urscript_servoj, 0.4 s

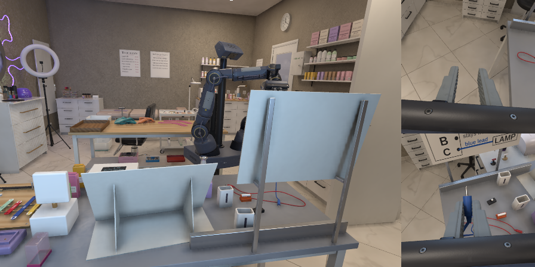R joints -54 29 -1 70 116 -88 81, 497 -13 458, 70 -39 -60, -49 -87 0, 11. L joints -57 -20 -60 119 146 -19 -7, 474 312 287, 81 -18 -56, -21 -98 0, 27. Torso joints 480. Base. Camera 1255 -859 545, -85 47 -25, 47 88 4
servoj([-0.9506, 0.5083, -0.0189, 1.2256, 2.0212, -1.5431, 1.4052]) # right
rq_move(230) # right
servoj([-0.9876, -0.3556, -1.0451, 2.0801, 2.5561, -0.3280, -0.1157]) # left
rq_move(193) # left
set_torso([0.480])
set_base([0.000, 0.000, 0.0000])

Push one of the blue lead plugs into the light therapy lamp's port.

servoj([-1.0907, 0.4907, 0.0192, 1.0943, 1.9489, -1.6789, 1.2898]) # right
rq_move(255) # right
set_base([0.000, 0.000, 0.0005])
